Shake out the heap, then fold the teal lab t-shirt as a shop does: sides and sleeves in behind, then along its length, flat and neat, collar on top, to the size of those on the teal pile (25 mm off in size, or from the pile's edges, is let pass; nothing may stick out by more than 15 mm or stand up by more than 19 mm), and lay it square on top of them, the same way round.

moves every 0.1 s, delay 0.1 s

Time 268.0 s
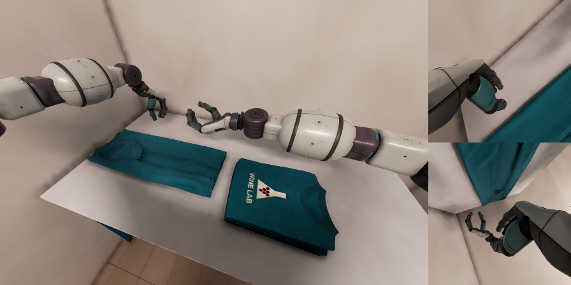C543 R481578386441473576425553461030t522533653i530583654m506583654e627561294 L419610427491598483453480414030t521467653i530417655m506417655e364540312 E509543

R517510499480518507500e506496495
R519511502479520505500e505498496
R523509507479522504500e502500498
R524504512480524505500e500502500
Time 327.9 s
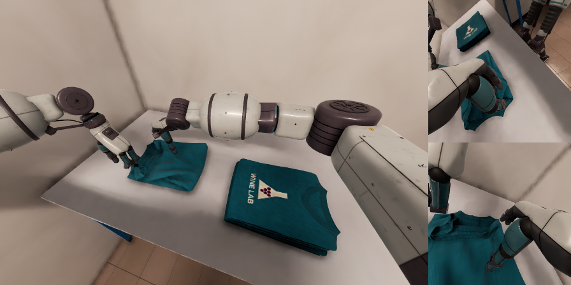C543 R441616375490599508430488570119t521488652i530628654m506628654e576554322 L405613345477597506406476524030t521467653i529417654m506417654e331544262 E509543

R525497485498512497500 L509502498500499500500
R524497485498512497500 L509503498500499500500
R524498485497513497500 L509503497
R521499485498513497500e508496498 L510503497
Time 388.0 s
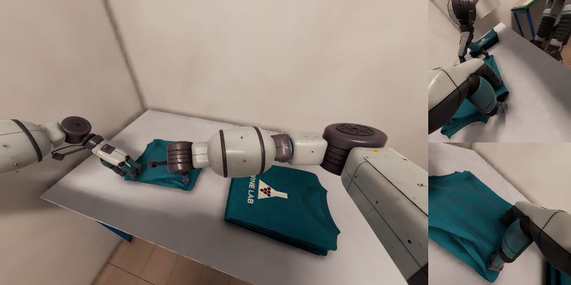C542 R470633350500600502503498600116t523492652i529628654m506628655e585568317 L403634345512599498403512520046t521476653i530409655m506409655e330548260 E509543

R501497498505502499500m500501500 Lt500499500
R500496499506503499500
R500494499506503499500 Lm500499500
R501494498506503500500
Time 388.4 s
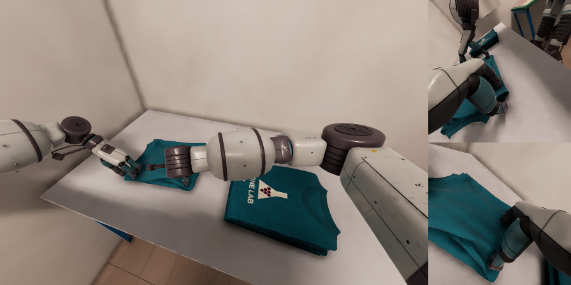C542 R470632349500600508506492599116t523492652i529628654m506628655e584568317 L403634345512599498403512520046t521475653i530409655m506409655e330548260 E509543

R500494499506503500500
R497495500505502499500
R492496502504502499500t499497501e488496505
R487499503t499496501e484497505
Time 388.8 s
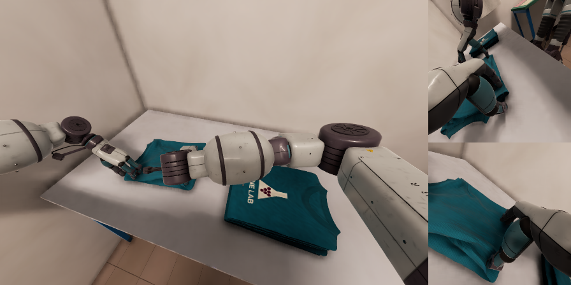C542 R470629349501599516509484598116t523492652i529628654m506629655e582568318 L403634345512599498403512520046t521475653i530409655m506409654e330548260 E509543

R483500505e483500505 Li500500499
R482500506t499499500e482501504
R482501506e482501504
R482501506
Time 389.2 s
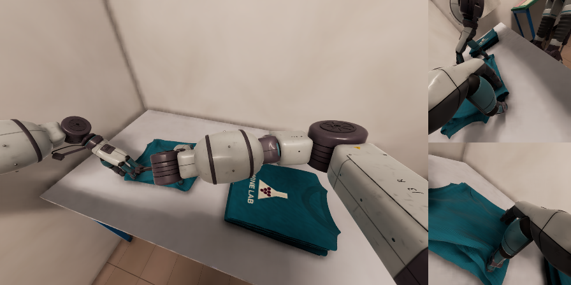C543 R464629351502598518510482598119t522488652i529628654m506629655e576567320 L403634345511599498403512520046t521475653i530409654m506409654e330548260 E509543

R482501505 Li500500501
R482500505 Lt500500501
R482501505t501500500
R484501505e484499503 Lt500501500m501499501
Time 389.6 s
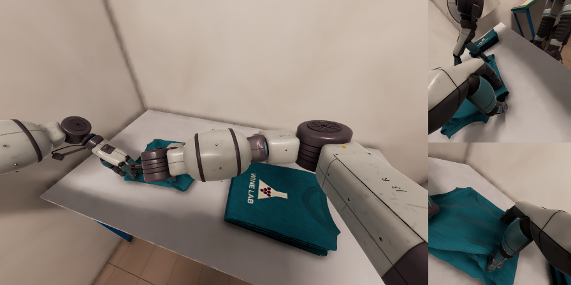C543 R457629353502598518510482598119t521488652i529628654m506629655e568568321 L403634345511599498403512520046t521475653i530409655m506409654e330548260 E509543

R486500504
R489500503
R492500502
R496500502 Lt500501500m500499501
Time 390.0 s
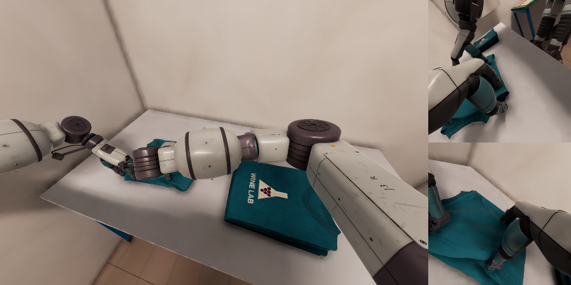C543 R451629354502598517510482598119t521488652i529628654m506629655e563568322 L403634345511599498403512520046t521475653i530409655m506409655e330548260 E509543

hold
R500501500 Lm499499501
Lt500501500
hold
R500500499
R500501498 Lm500499500
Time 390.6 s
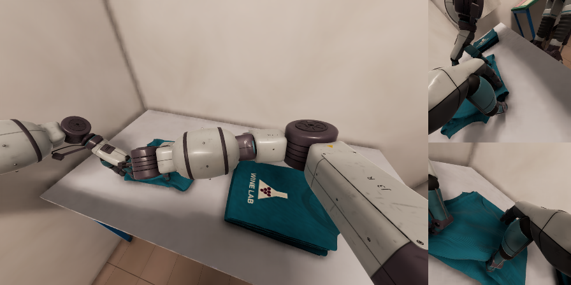C543 R450629355502598518510482598119t521488652i529628654m506629655e562568322 L403634345512599498403512520046t521475653i530409655m506409655e330548260 E509543

R499501496
R499501495
R499500493
R499501493
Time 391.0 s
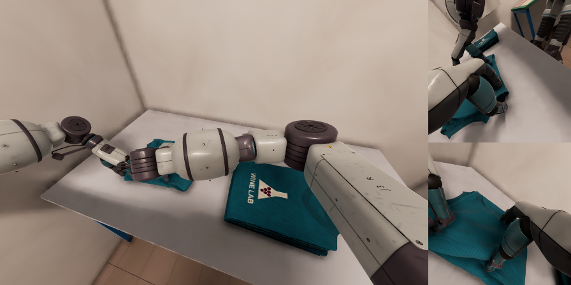C543 R450629353502598518510482598119t521488652i529628654m506629655e562569322 L403634345512599498403512520046t521475653i530409655m506409654e330548260 E509543

R499501493499499500500
R499501493
R500500493e499498500
R499500494e498499500
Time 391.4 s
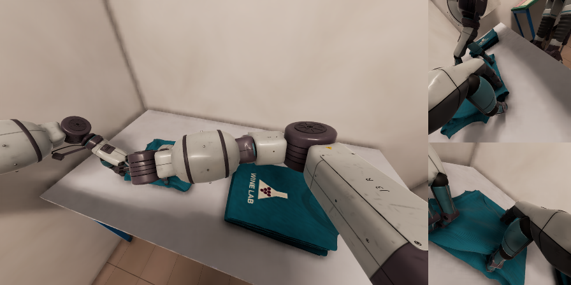C543 R450629350502599517510483598119t522488652i529628654m506629655e562570322 L403634345512599498403512520046t521475653i530409655m506409654e330548260 E509543

R499500496e498497501
Re499500500 Lt500502501
R500500499
hold
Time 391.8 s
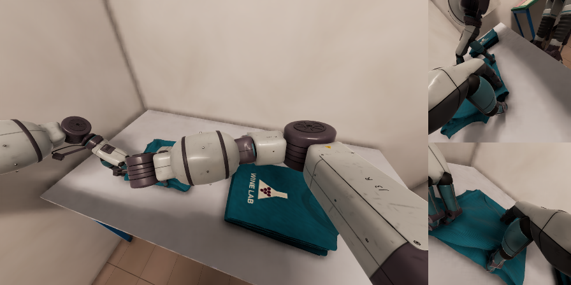C542 R449629348502599517510483598119t522488652i529628654m506629655e561569322 L403634345512599498403512520046t521475653i530409655m506409654e330548260 E509543

R500501500 Li500500499
L500503501
hold
Lt500502500i500500501
L500503500i500500501
R500498500 Lm501499501
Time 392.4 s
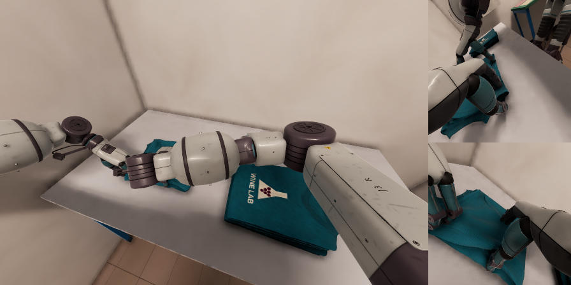C542 R449630348502599517510483598119t522488652i529628654m506629655e561570322 L403634345511599498403512520046t522475654i530409654m506409654e330548260 E509543

R499495500
R499490500 Lt500502500
R499487500
R498484501500501500500 Lm500498501
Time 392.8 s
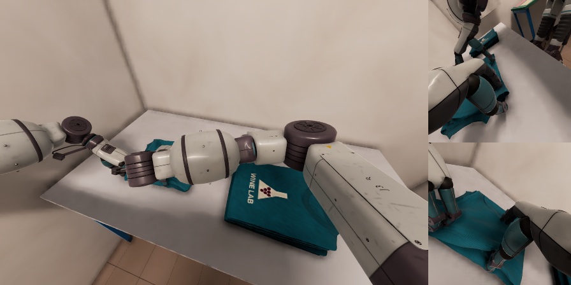C543 R449627348502599517510483598119t522488652i529628654m506629655e561569322 L403634345511599498403512520046t522475654i530409655m507409655e330548260 E509543

R497483501e496490503 Lm499498501
R495487505
R492493512 Lt499501500
R490498517 Lt499501499m500498500
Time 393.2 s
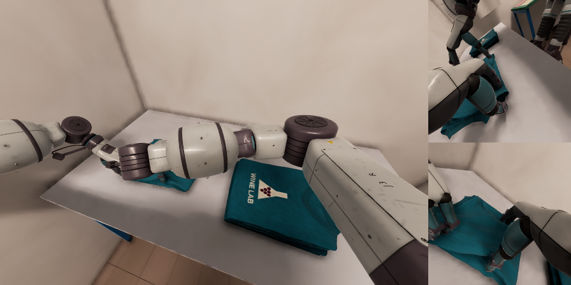C542 R448621349502599517510483598119t522488652i529628654m506629655e560565323 L403634345512599498403512520046t522476653i530409655m506409655e330548260 E509543

R489499518
R490499516
R490500515e491497501
R493507511e494499501
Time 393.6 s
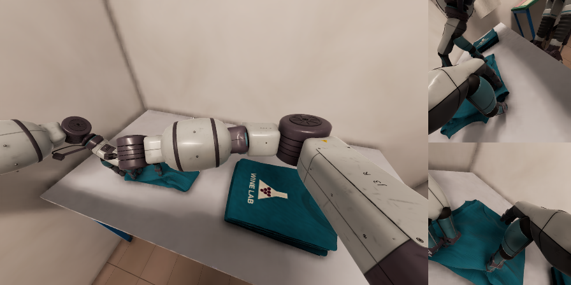C543 R444620356502599517510483598119t522488652i529628654m506629655e556565323 L403634345512599498403512520047t521476652i530409655m506408654e330548260 E509543

R497514506 Lt500501501
R500519501 Lt500500501
R501517501 Li500499499
R501514501 L500503500
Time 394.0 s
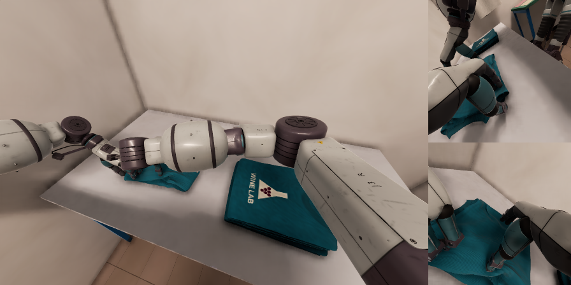C543 R442625358502599517510483598119t522488652i529628654m506629655e554566323 L403634345512599498403512520047t521476653i530409655m506408654e330548260 E509543

R500510501
R500507501 Lm499499501
Li500501500
Li500501501
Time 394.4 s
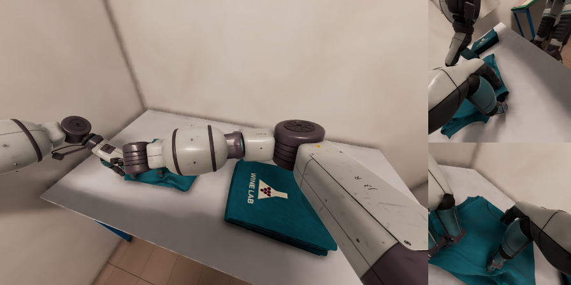C542 R442629358502599517510483598119t522488652i529628654m506629655e554569322 L403634345511599498403512520047t521476653i530408654m506408654e330548260 E509543

Lt500500501
Lm500499501
hold
L500503500t501500500
Rt499500500 Lm501499501
R500502500 Lt501500499
hold
R500502500 L500502500
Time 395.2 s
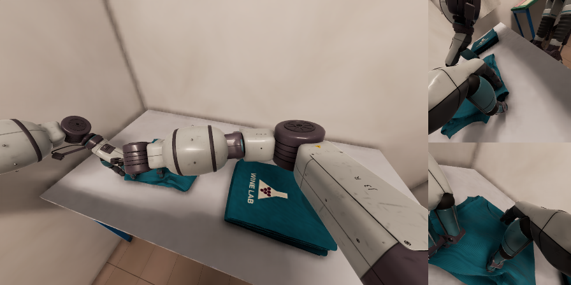C543 R442629358502599517510483598119t521488652i529628654m506629655e555569322 L403633345511599498403512520046t521475654i530409655m506409655e330548260 E509543

R500502501 L500502500m500499500
L500503500
hold
R500502500 Lt499500500
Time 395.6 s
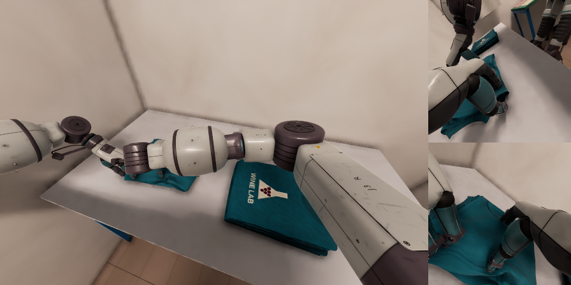C543 R442630358502599517510483598119t521488652i529628654m506629655e555569322 L403634345512599498403512520046t522475653i530409655m506409655e330548260 E509543

hold
R500502501t500501500
hold
R500502501
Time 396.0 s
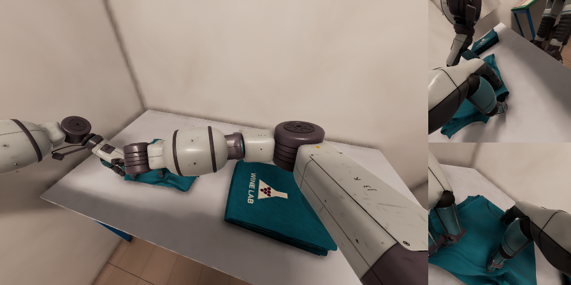C542 R442630359502599517510483598119t521488652i529628654m506629655e555570322 L403634345512599498403512520046t522475653i530409655m506409654e330548260 E509543

Lm499500500
hold
Rt501501500
hold
Lt500501501
R500499501500500500500t500508502i500495501m500498500 Lm500499501
R500495501t500512502i500491501m500494500
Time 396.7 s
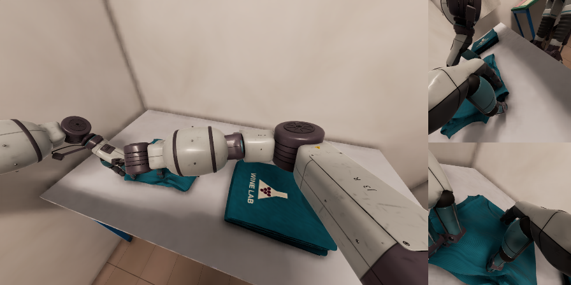C542 R442630359502599516510484598119t521487652i529628654m506629655e555570322 L403634345512599498403512520046t521475653i530409655m505409654e330548260 E509543

R499490501t500514502i500489501m500491500 Li500499499m501499501
R499484501t500513500i501489500m500490500
R499479501501499500500t500510500i501490500m500489500
R500477503500498500500t500509500i500490500m500489500e503485503 Lt499501500i500500501
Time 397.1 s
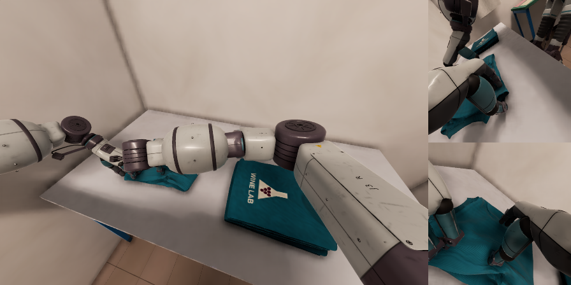C543 R442626359502599516510484598096t522501654i530616655m506620655e555568322 L403633345511599498403512520046t522475654i530409654m506409655e330548260 E509543

R502481506499496499500t500509500i500490500m500489500e506484503
R503487510498493500500t500511500i500489500m500489500e511487502
R503493512498491500500t500509500i500489500m500489500 Lt499501499
R504494514498490500500t500509500i500489500m500489500
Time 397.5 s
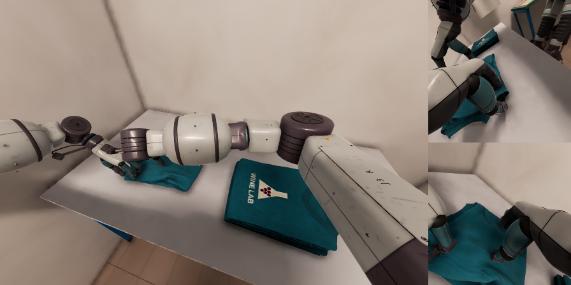C542 R443618361501599515505484599071t522513654i530602655m506606655e557563324 L403633345512599498403512520046t521475654i530408655m506409655e330548260 E509543

R504494514497491500500t500508500i500495500m500489500
R504496512497491501500t500502500i500496500m500495500 L500502500t499501500
R503496511498492501500t500502500m500496500
R503497508498494500500t500500499i500497500m500499500 L500503500t500501500i500501499m499499500
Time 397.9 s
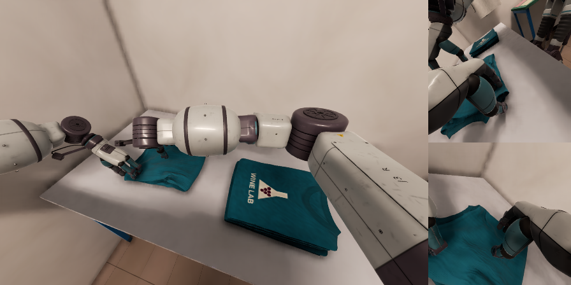C543 R444616366500599512491488599051t522522654i530593655m506593655e563560323 L403633345512599498403512520046t521475653i530409655m506409655e330548260 E509543

R501497506499496500500t500506499i500494499m500497499
Rt500501500i500500499m500499500 Lt501500500
Rt500501500i500502500
Ri500503500
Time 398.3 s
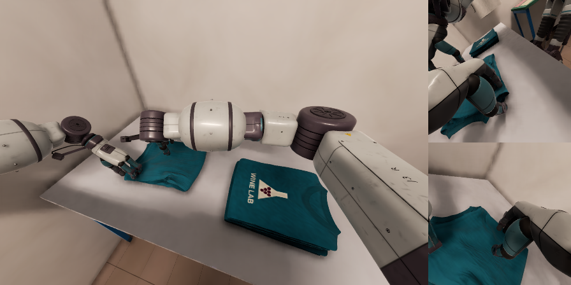C542 R445615368499599510485489598044t522525653i530588654m506591654e566559323 L403634345512599498403512520046t521476653i530409654m505409654e330548260 E509543

Lt501500501i500499501
hold
Lt501499501
Lm500500501
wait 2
L500503500m501500500
hold
Lt502500500
R498500502499498500500 Li500501499
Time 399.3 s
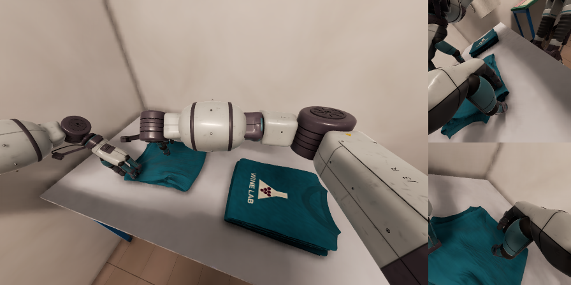C543 R445615368499599511485489598046t522525653i530591654m506591655e566559323 L403633345511599498403512520046t521475654i530409655m506409655e330548260 E509543

R495500505499495500500e500495501 Lt501500499
R493499509499491500500
R491499512499488499500
R489499514498486499500 Lm499499500
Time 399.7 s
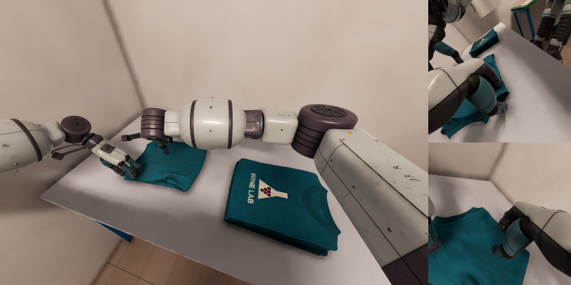C543 R443615370499600509478490597046t522525653i530591654m506591655e566558323 L403633345511599498403512520046t522475653i530409654m506409654e330548260 E509543

R487499515498485500500
R487499515498484500500 Li500499501
R487499515498484499500e495495501
R486499516497484499500e491492502 L500503500m500500501
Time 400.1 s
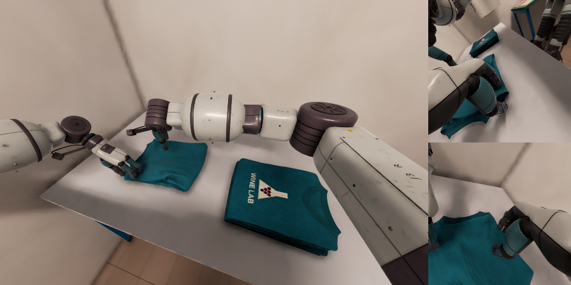C543 R439614375499600506458494591046t522525653i530591654m506591655e565556324 L403633345512599498403512520046t522475653i530409654m506409654e330548260 E509543

R486499516497484500500e490493502 Lt500501501
R487500516498484500500
R487499516498484500500
R487499516498484500500
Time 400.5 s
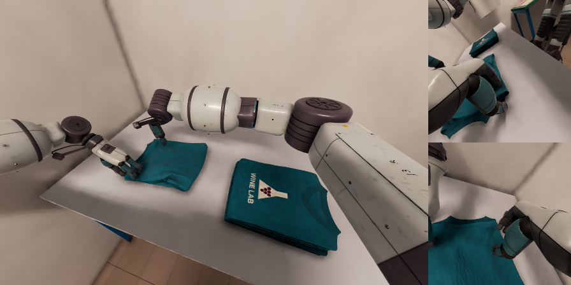C542 R433614382499600502438498579046t522525653i530591654m506591655e560554325 L403634345512599498403512520046t522475653i530409655m506409654e330548260 E509543

R487499516498484500500 Lm500499501
R487502514499484499500 L500503500
R487504511499484499500
R487506509499484499500 Li500501500
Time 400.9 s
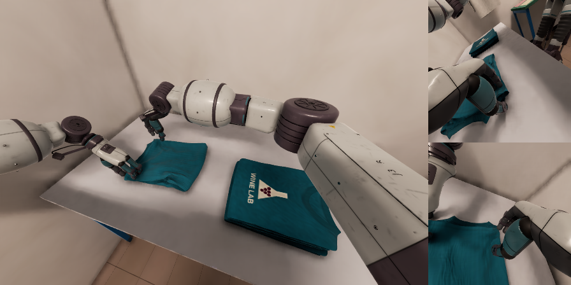C542 R428614388500600500422501562046t522525653i530591654m506591655e553555325 L403634345511599498403512520046t522475653i530409655m506409655e330548260 E509543

R488506509499484499500
R488507509499483498500e473506498 Lt500502500
R488506510499484498500e470503498 Li500500499
R489506509500485498500
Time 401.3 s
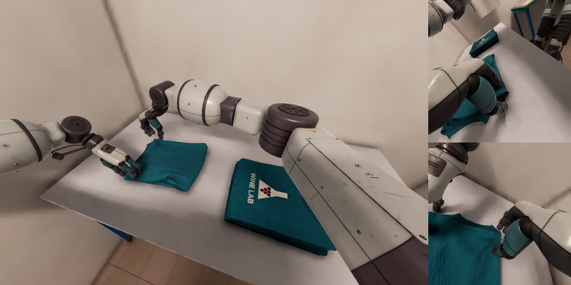C543 R423616391503600498409503542046t522525653i530591654m506591655e543558325 L403633345511599498403512520046t522475654i530409655m506409655e330548260 E509543

R490506507500487498500 Lm500498500
R492504506500489499500 Lt499502500
R494503504500492499500 Li500500501
R497503503500496499500
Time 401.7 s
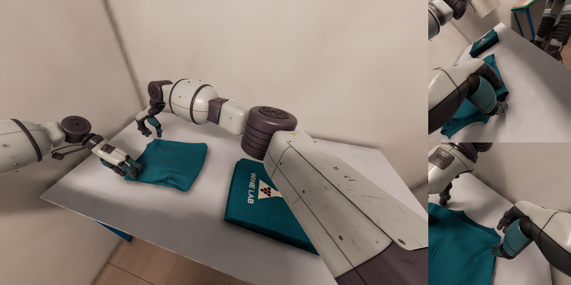C543 R419618394505600498403506524046t522525653i530591654m506591655e531559323 L403633345512599498403512520046t522475653i530409654m506409654e330548260 E509543

hold
R500500501
hold
hold
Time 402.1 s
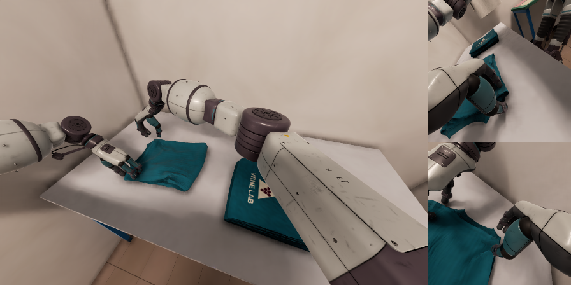C543 R418618395506600498402506521046t522525653i530591654m506591655e528560323 L403633345512599498403512520046t522475653i530409655m506409654e330548260 E509543

hold
R499503502t500498501i500502501m500502500
R497505504t500497501i500503501m500503500 Li500499499
R495508506500499501500t500497500i500503500
R493510507
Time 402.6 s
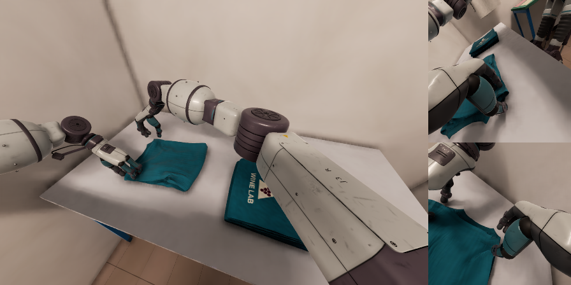C542 R418619396506600498402506521050t522523654i530593655m506593655e527560322 L403633345511599498403512520046t521475653i530409655m506409654e330548260 E509543

R493512508 Lm501499501
R493514508
R496516505 Li500500501
R499518502
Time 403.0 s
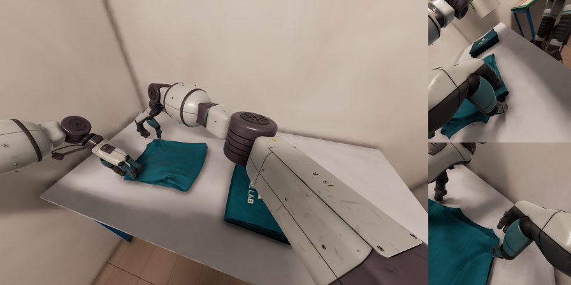C543 R415623398505600498402505520053t521521653i530595654m506594655e520562321 L403633345511599498403512520046t521475653i530408654m506409654e330548260 E509543

R501517501501500501500 Lm500499501
R500515501 Li500501500
R500512500 Lm499499501
R499508500 Lt499501500
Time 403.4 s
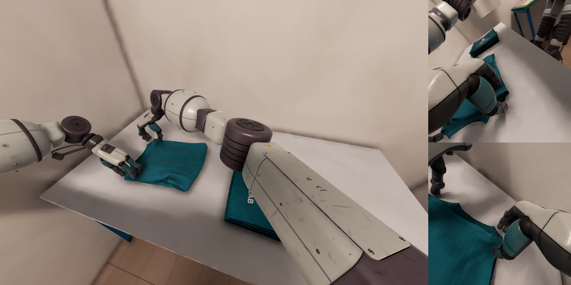C543 R415630399504600499402505520053t521521653i530595654m506594655e518566319 L403633345512599498403512520047t521476653i530409655m506409655e330548260 E509543

R500505500 Lm499498501
hold
hold
hold
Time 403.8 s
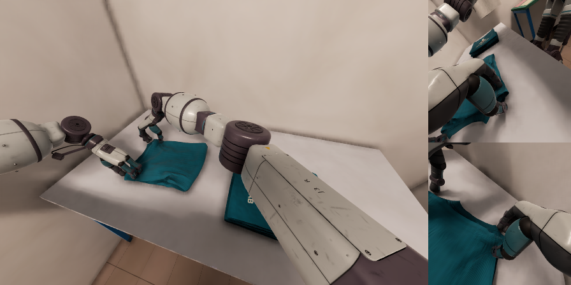C542 R415632399504600499402505520053t521521653i530595654m506594655e518567319 L403633345512599498403512520046t521476653i530409655m505409654e330548260 E509543

hold
Lm500498500
R500501501
R500502501
R500503500
R500503500 L500503500499500501500
R500503501 Lm501498501
R500503501 L500504500500500501500
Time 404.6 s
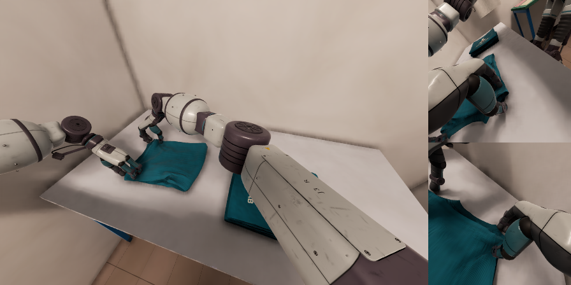C542 R415633399504600499402505520053t521521653i530595654m506594655e518567319 L403633345511599497403511520046t521475653i530409655m506409654e330548260 E509543

R500504500 L500504500t500501500i500500499
L500503500500500501500
Lt501500501
Rt500500501 Lm500499501
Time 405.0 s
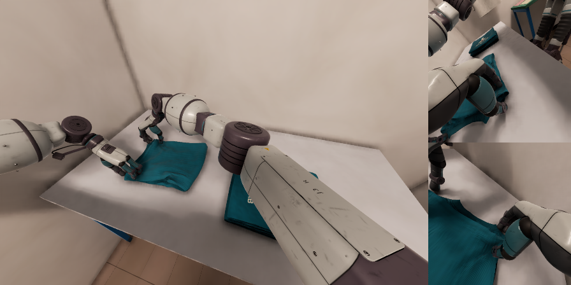C542 R415633399505600499402505520053t521521653i530595654m506594655e517567319 L403633345510599498403510520047t521476653i530409654m506408654e330548260 E509543

Lt501500500
L500504500i500500501m499499501
hold
Lt500499500
Rt501499500 Lm500498501
hold
hold
hold
Lt501499500
Rt502499499
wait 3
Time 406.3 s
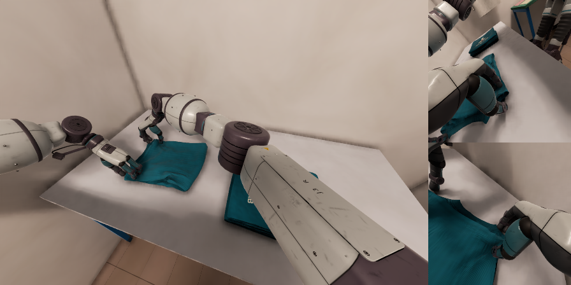C542 R415633399505600499402505520053t521521653i530595654m506594655e517567319 L403633345510599498403510520046t521475653i530409655m506409654e330548260 E509543

hold
Rt501500501
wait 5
Lt500499499m500497501
hold
hold
Lt500501500i500499499
Lt500501501
hold
hold
Li500500501m500498502
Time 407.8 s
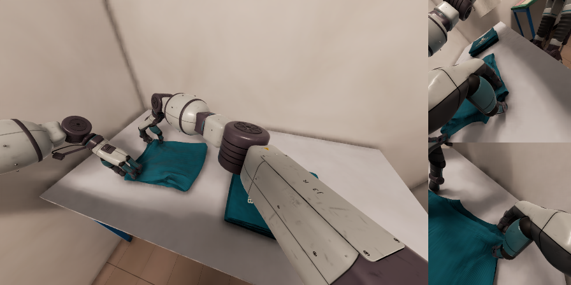C542 R415633399505600499402505520053t521521653i530595654m506594655e517567319 L403633345510599498403511520046t522475653i530408654m506409654e330548260 E509543

hold
Li500501501
Lm500497501
hold
Lt499501500
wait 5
Li500500499
hold
hold
hold
hold
Lt500501500m500496501
Li500500501
hold
hold
hold
Lm499497501
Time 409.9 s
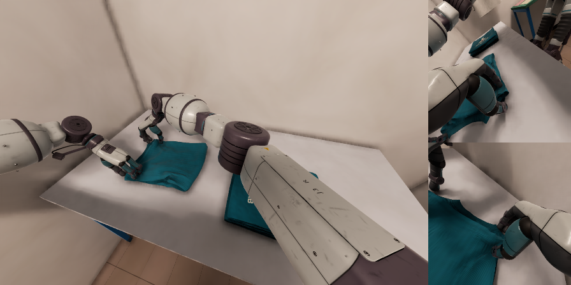C542 R415633399505600499402505520053t521521653i530595654m506594655e517567319 L403633345510599498403511520046t521475653i530409655m505408654e330548260 E509543

hold
hold
hold
Rt502499500 Lt500502500m500498501
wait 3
Rt501500500 Li500500499
Lm501498501
Lt501500500
hold
hold
Lm500498501
hold
Rt501500501 Li500500501
hold
hold
Lm499499501
Lt500499500
Rt500499500
R500503501500500500500
R500504501500500499500
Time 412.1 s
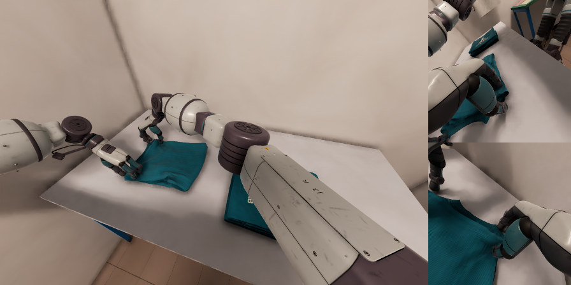C542 R415633399505600499402505520053t521521654i530595654m506594655e517567319 L403633345510599498403511520047t522476653i530409655m505409654e330548260 E509543

R500504501499500498500
R499504500499500497500 Lm500498501
Rt500499499
R500503501500501499500 L500505501
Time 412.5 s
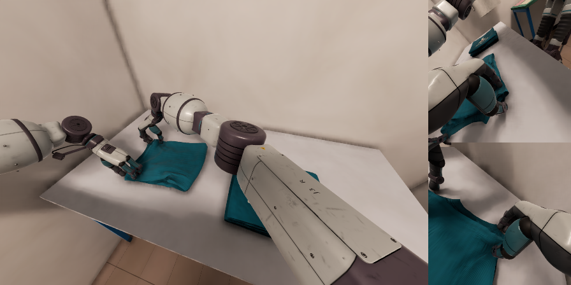C542 R415634399508600498402508519053t521522654i530595654m506594655e514566318 L403633345510599498403511520046t522475653i530409655m505409654e330548260 E509543

hold
R500503501500500500500 Lt499500500i500500499
hold
Rt501500501 Lm501498501
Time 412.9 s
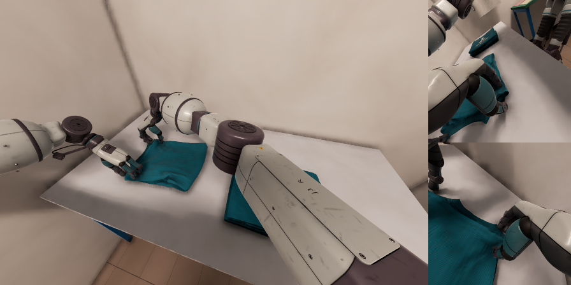C542 R415634399509600498402509520053t521521653i530595654m506594655e513566318 L403634345510599498403510520046t522475653i530409655m506409654e330548260 E509543

hold
Ri500499501m500498500 Lt499499500m500501500
R501504501500500499500t501504500i500496500m500495500 L499504500t500495500i500503501m500505500
Rt500505500i500495500m500495500 L499504500499500500500
Ri500494500m500495500 Li500504500
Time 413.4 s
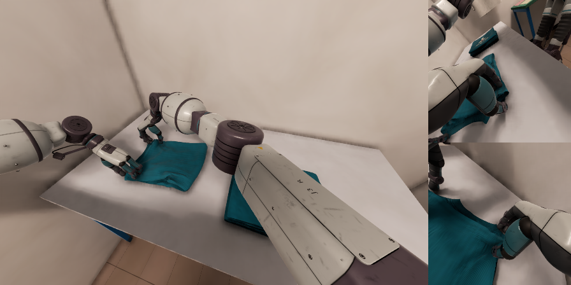C542 R414634399509600498402509520051t521522653i530594655m506592655e513566318 L403634345510599498403510520044t521474653i530409654m506410654e330548260 E509543

R500504501500500499500t500505500i500495500m500495500 L499504501499500499500t500496500i500506500m500500501
R499504501500500498500t500505500i500495500m500495500 Lm500499500
Rt500505500i500494500m500495500 L498504501499500499500t499496500i500505500
R499504501500500498500t500505500m500495500 L498505501499500499500t500496500i500506500
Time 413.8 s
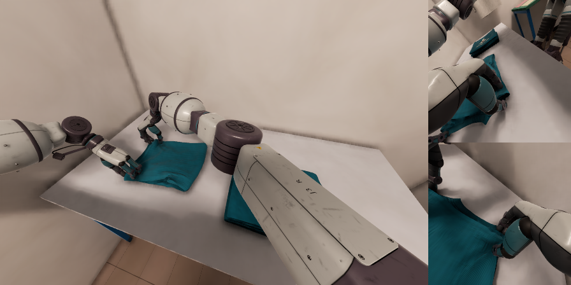C542 R415634399510599498403511520042t521525653i530588655m506586655e511565318 L403634345512599497403512520035t522469653i530415655m506412654e330549260 E509543

R501504501499500498500t500506500i500495500m500494500 L499505501499500499500t500496500i500506500
R500505500499500498500t500507500i500494500m500494500 L500504500500500498500t500496500i500506500
R501504500500500498500t501507500i500494500m500494500 L500504500500500497500t500496500i500506500
Rt501507500i500494500m500494500 L499505500499500497500t500496500i500507500m500499501
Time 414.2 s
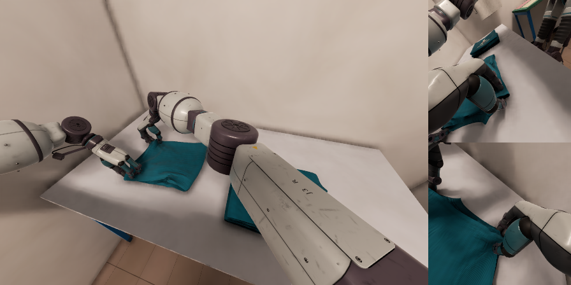C542 R415634399512599497403513520031t521529654i530582655m506579655e509564317 L403634345514599497403514520029t522465653i530421655m506411654e330549260 E509543

R501504501t501508500i500494500m500494500 L499505501499500497500t500496500i500507500
Rt501508499i500494499m500494499 L500505501499500498500t500496500i500508499
Rt500503499i500494500m500494499 Lt500496500i500508499
Ri500494500m500494500 Lt499496500i500508499
